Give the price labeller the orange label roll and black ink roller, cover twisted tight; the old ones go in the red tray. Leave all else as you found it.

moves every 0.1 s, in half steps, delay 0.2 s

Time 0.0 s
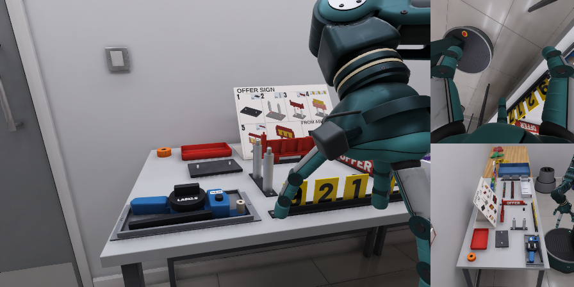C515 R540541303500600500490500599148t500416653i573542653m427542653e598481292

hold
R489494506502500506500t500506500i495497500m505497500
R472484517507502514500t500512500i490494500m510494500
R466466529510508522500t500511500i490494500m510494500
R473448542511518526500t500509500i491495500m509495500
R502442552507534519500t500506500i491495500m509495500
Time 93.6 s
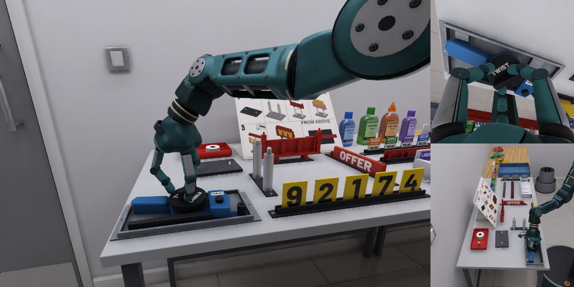C515 R480554353500600500600500497035t500475652i517510651m471516654e544488307

R501502496501480502500i509505502m520489493
R501500496500456500500t500496500i513507502m517490493
R501500496502442499500t500493500i515509502m513492494
R499498498503444501500i514508501
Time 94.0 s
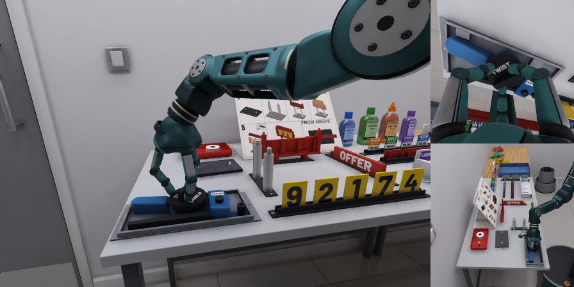C515 R480554352500600500600500509035t500475652i521512652m475514653e543487308

R500498500501464502500i511506501m506497496
R501496502t500498500m501499498
R503488503500498500500t500493500i502501499m493504500
R505478502t500492500i500500499m488507501
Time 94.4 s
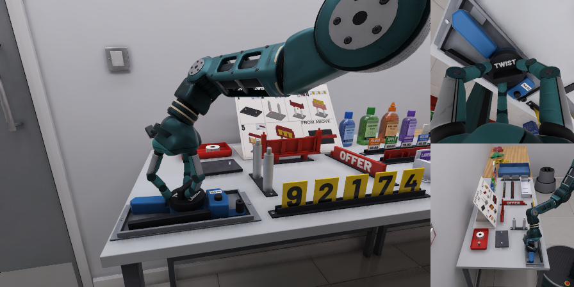C515 R480554351500600500591500540044t500469652i535520653m483510649e541486311

R513462500i498499499m486508502
R519446499t500498500i498499500m490506503
R527434492t500494500i503502500m489506502
R532428482t500494500i505503500m491505501
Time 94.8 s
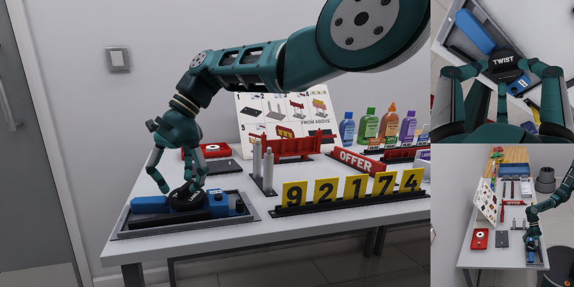C515 R481548352499600501591500540059t500461652i535520652m471517650e543487310

R535426474
R537428472i502501500
R535434472
R529442474
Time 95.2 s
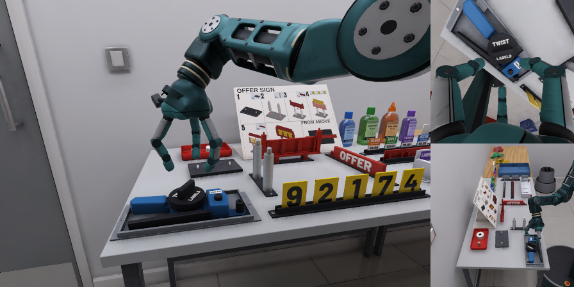C515 R489531347499600501591500540073t500455652i539523652m461523652e548490306

R521460482
R515474488
hold
hold
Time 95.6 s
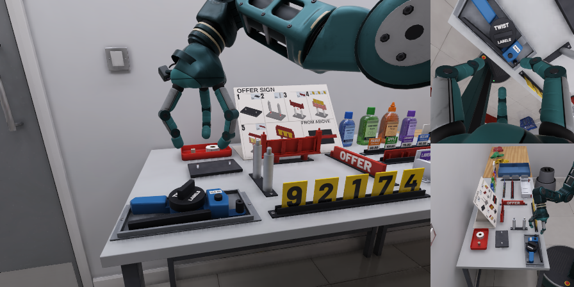C515 R494522344499600501591500540074t500455652i539523652m461523652e550491304

R500500500
hold
hold
hold
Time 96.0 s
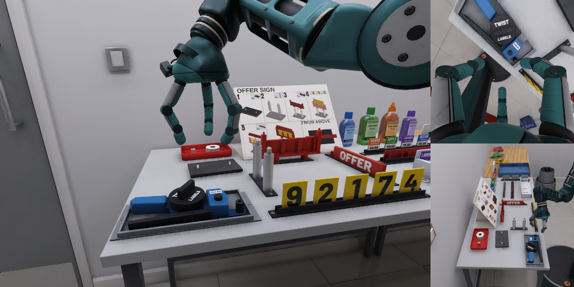C515 R494521343500600501591500540074t500455652i539523652m461523652e550491304

hold
hold
hold
hold
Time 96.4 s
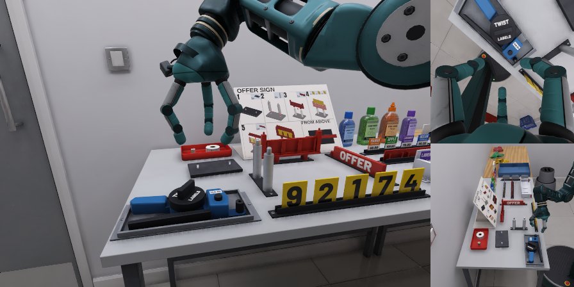C515 R494521343500600500591500540074t500455652i539523652m461523652e550491304

hold
hold
hold
hold
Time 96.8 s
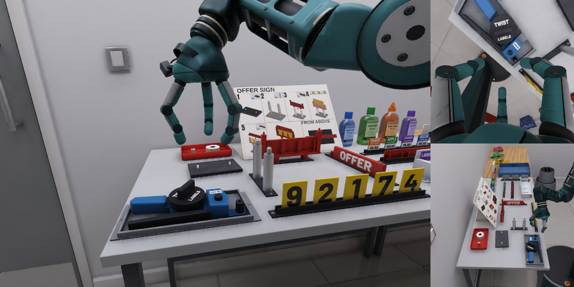C515 R494521343500600500591500540074t500455652i539523652m461523652e550491305

done
